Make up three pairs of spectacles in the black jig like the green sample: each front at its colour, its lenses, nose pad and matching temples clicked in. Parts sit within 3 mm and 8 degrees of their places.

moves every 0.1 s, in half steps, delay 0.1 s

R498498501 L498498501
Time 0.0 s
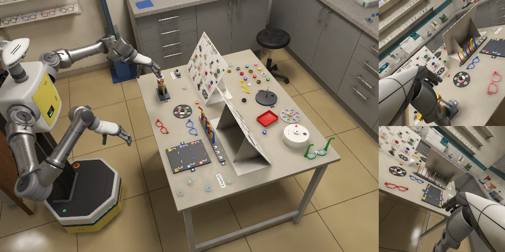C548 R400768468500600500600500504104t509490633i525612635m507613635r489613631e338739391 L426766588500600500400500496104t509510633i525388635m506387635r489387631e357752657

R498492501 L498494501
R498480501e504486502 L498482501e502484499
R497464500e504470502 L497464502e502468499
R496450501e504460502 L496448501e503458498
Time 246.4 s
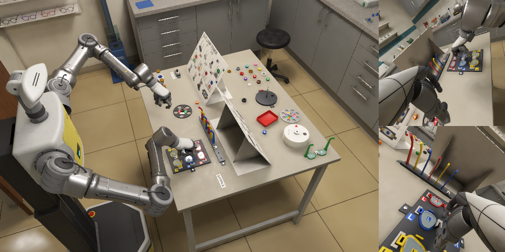C548 R480819483500600499597500525014t516529623i518572623m507547579r489543570e454767387 L449788544500600500410500544014t516471622i518428623m507453580r489456571e350713593

R484510492
R494518495
R496524495i499499501e498504501
R498528494
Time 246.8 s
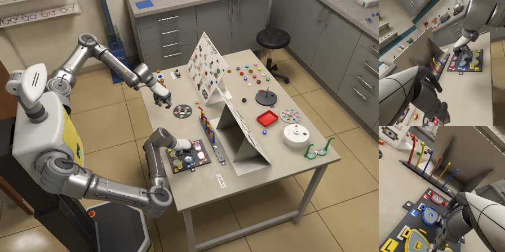C548 R478820483501600500597499524014t516529623i518572622m507547580r489543571e453769386 L449788544500600500410500544014t516471622i518428623m507453580r489456571e350713593

R498532494
R495534494i499500504
R491532491i499502506
R490530493i498503507
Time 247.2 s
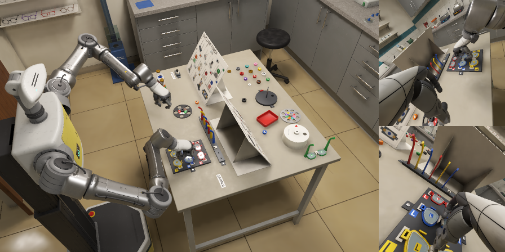C548 R479821483502600501597498524013t516529623i519570619m507547580r489543571e454769386 L449788544500600500410500544014t516471622i518428623m507453580r489456571e350714593

R491530494i498503508
R491526494i498504509
R489520495i498505509
R491514494
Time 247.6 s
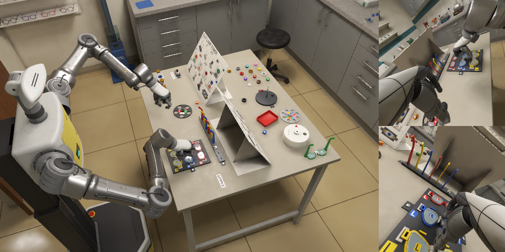C548 R479820483502600501597497524013t516529623i518570621m507547580r489543571e454769386 L449788544500600500410500544014t516471622i518428623m507453580r489456571e350714593

R493506493i498505507
R495502494
R495496494i498505504
R496496495i499504502
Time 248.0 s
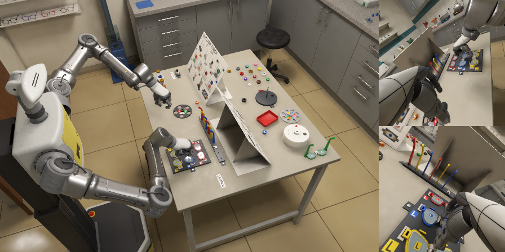C548 R478818483501600500597499525014t516529623i517572627m507547580r489543571e454768386 L449788544500600500410500544014t516471622i518428623m507453580r489456571e350714593

hold
Ri499502499
hold
Ri500501498
Ri500499498
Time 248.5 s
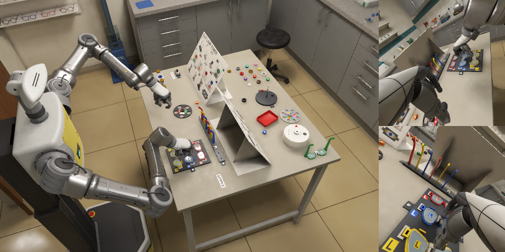C548 R478818482500600499597500525015t516530623i517575627m507547580r489543571e454768386 L449788544500600500410500544014t516471622i518428623m507453580r489456571e350713593

Ri500498497
R500490497i501498498
R504476499
R526470506e516474508
R561472515502498499500e522464516
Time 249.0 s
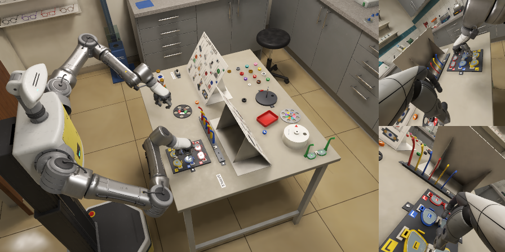C548 R478816482500600499597500525014t516530623i518573624m507547580r489543571e455767387 L449788544500600500410500544014t516471622i518428623m507453580r489456571e350713593

R588476523502496499500e522462524
R600480526500494500500e519464530
R602484528502494499500e517464537
R600484526502496499500
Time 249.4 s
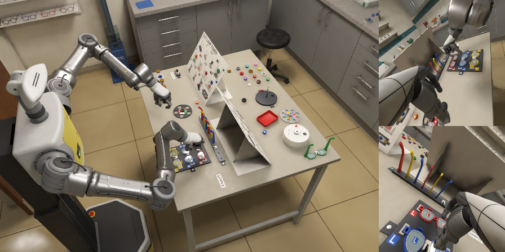C548 R494812487500600499596501527014t516530623i518573624m507547580r489543571e459760391 L449788544500600500410500544014t516471622i518428623m507453580r489456571e350714593

R594484524503496498500
R588488523503496498500
R569502517503496498500
R539518509
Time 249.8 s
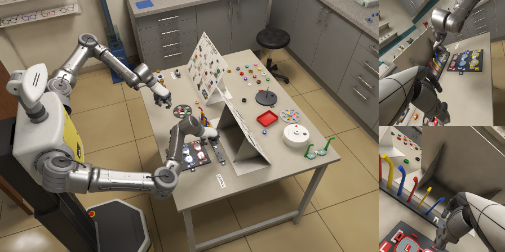C548 R512810492499600499595501530014t516530623i518573624m507547580r489543571e461753400 L449788544500600500410500544014t516471622i518428623m507453580r489456571e350713593

R513522501
R500512497
hold
hold
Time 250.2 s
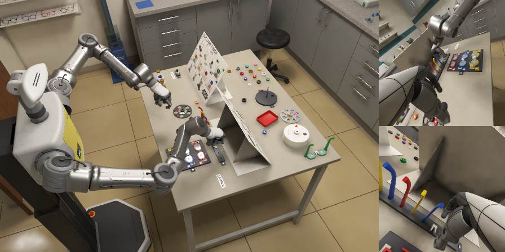C548 R520813494500600500595500531014t516530623i518573624m507547580r489543571e460754403 L449788544500600500410500544014t516471622i518428623m507453580r489456571e350713593

hold
hold
R499508498
R499520498500502500500e495502514
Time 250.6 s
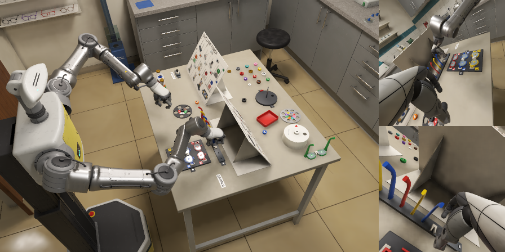C548 R520813494500600500595500531014t516530623i518573624m507547580r489543571e460754403 L449788544500600500410500544014t516471622i518428623m507453580r489456571e350713593

R498530497
R499532498
R496530498
R497524500500500500500
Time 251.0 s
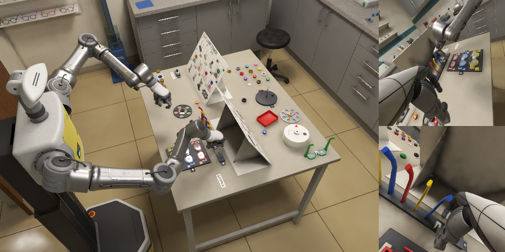C548 R520819494500600500595500530014t516530623i518573624m507547580r489543571e459756405 L449788544500600500410500544014t516471622i518428623m507453580r489456571e350713593

R498518497
R498512497
R498506497
hold
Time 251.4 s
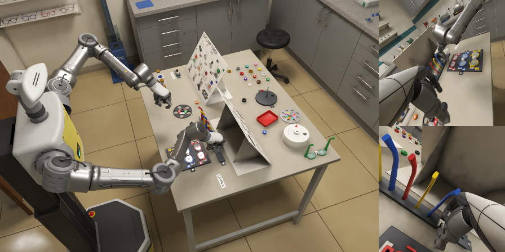C548 R520823495500600500595500530014t516530623i518572623m507547580r489543571e458758406 L449788544500600500410500544014t516471622i518428623m507453580r489456571e350713593

hold
Rt501504500i500497501
Rt501506500i500496501
hold
Rt501506500i500495500
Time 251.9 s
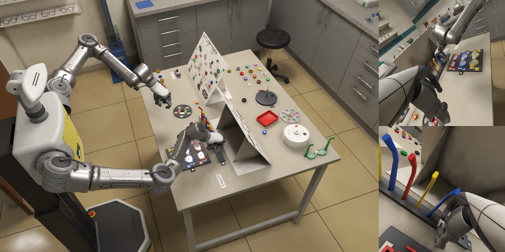C548 R520823495500600500595499530012t516531623i518572623m507547580r489543571e458758406 L449788544500600500410500544014t516471622i518428623m507453580r489456571e350713593

Rt500500499i500495500
hold
Rt500501499i500501500
Rt501506499i501498499m500500499r500500499
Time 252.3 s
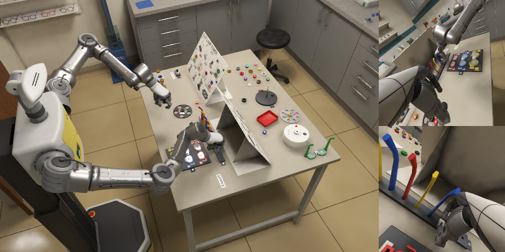C548 R520823495500600500595500530007t517534622i518566623m507547580r489543571e458758406 L449788544500600500410500544014t516471622i518428623m507453580r489456571e350713593

Rt501510498i501495498m500500497r500500497
Rt501511498i501493498m500500496
Rt501510497i501492497r500500497
Rt501509497m500500497r500500497
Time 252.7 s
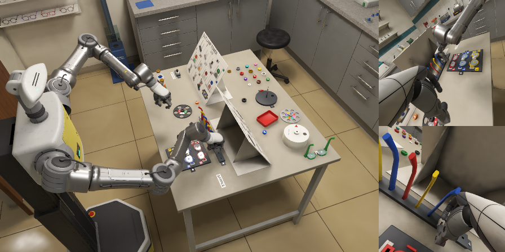C548 R519823494500600500595500530004t517536622i519566623m507547578r489543569e457758406 L449788544500600500410500544014t516471622i518428623m507453580r489456571e350713593

Rt501509497i501492497m500500497r500500497
Rt501509497m500500497r500500497
Rt501509497m500500497r500501497
R499496498
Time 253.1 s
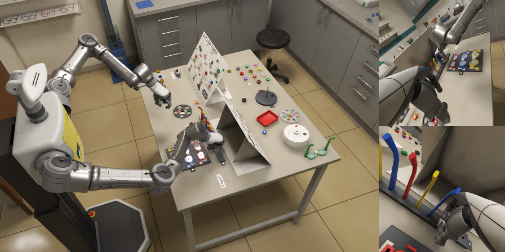C548 R519823495500600500595500530003t517537622i519565622m507547574r489543565e458758406 L449788544500600500410500544014t516471622i518428623m507453580r489456571e350713593

R499490498t500509497m500500497r500501497
R499482498
R498472497t501509498m500500497r500501498
R492468481
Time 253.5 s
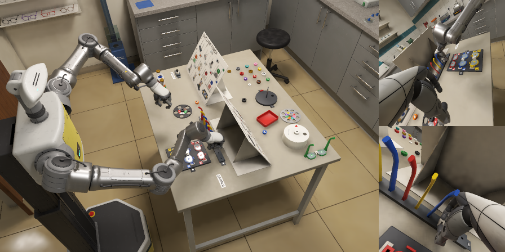C548 R520822495500600500595500530003t517537622i519566623m507547570r489545562e458757406 L449788544500600500410500544014t516471622i518428623m507453580r489456571e350713593

R483468453
R459476440t501509497m500502499r500501499e512500427
R430486444e504508428
R413496472
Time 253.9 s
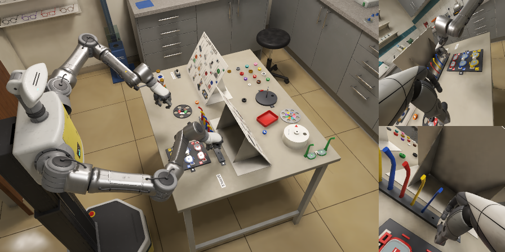C548 R516816488501600500595499530003t517537622i518566623m507547568r489546561e460756395 L449788544500600499410500544014t516471622i518428623m507453580r489456571e350713593

R412502512
R432510532
R460520527
R484522509
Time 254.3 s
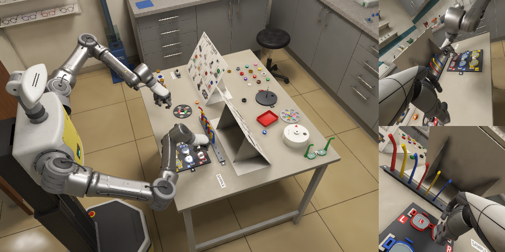C548 R499816488501600501595499530004t517537622i518566623m507549568r489546560e458761391 L449788544500600500410500544014t516471622i518428623m507453580r489456571e350713593

hold
R498502497
hold
hold
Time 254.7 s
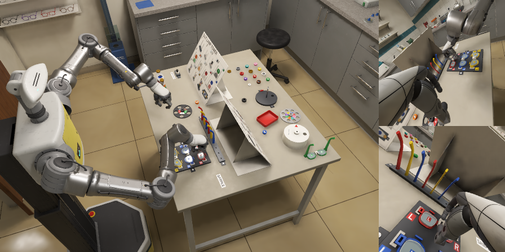C548 R498819489500600500595500530004t517537622i518566623m507549568r489546560e457763393 L449788544500600500410500544014t516471622i518428623m507453580r489456571e350713593

hold
hold
hold
hold
hold
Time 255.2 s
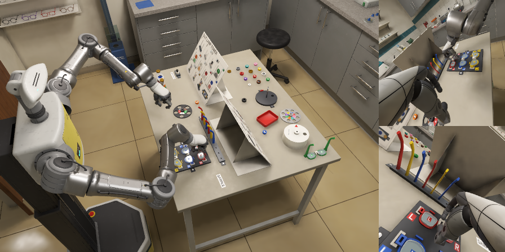C548 R498819489500600500595500530004t517537622i518566623m507549568r489546560e457763393 L449788544500600500410500544014t516471622i518428623m507453580r489456571e350713593

R499502496
R499508496500498500500
R499510496
R499508496
